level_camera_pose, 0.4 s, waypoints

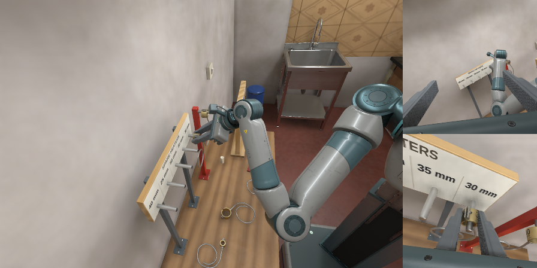R -69 507 557, -69 65 33, 20 -26 94, 29. L 398 219 30, -80 7 60, 60 22 77, 128. Camera 973, -6 66 75, 100 10 0
R483627389431565533520474594029 L600555258420507560560522577128

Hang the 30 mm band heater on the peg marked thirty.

R481627390431565533521474594000
